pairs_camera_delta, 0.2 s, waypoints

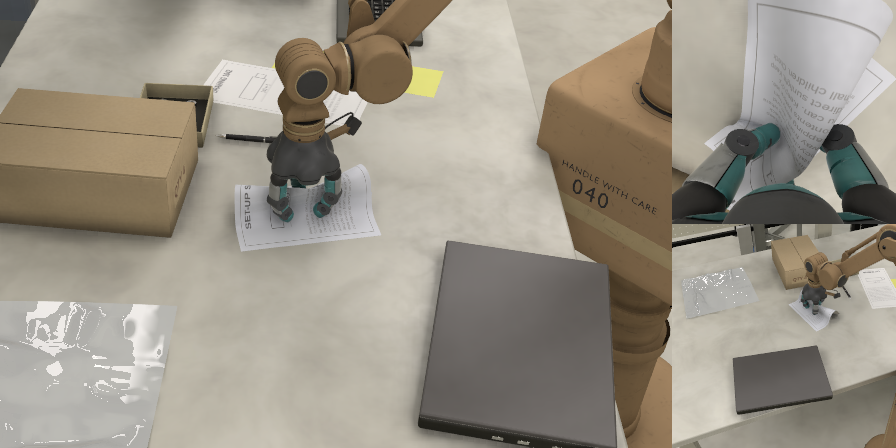R -51 -36 1450, -4 79 62, 23 61 -76, 29, tips 0 -16 120, 24 14 122, -26 15 123. Camera 910, 4 -78 -62

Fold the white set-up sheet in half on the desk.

position x=+0 y=+0 z=+0 rotation rx=+0.7 ry=-0.5 rz=-0.2 grip=-1 thumb thumb_x=+0 thumb_y=-13 thumb_z=+0 index index_x=-4 index_y=-3 index_z=-2 middle middle_x=+7 middle_y=-4 middle_z=-2
